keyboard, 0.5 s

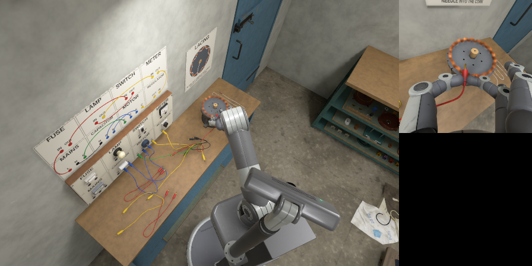R 221 1367 986, -21 58 78, 93 -14 35, 5, tips 0 -16 160, 30 94 177, 0 12 161, -30 93 177. Base. Camera 2381, 6 85 53, 100 -7 0

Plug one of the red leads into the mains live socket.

> d19 r15 w19 i1 e3 x5 thumb 0 1 0 ring 0 1 -1
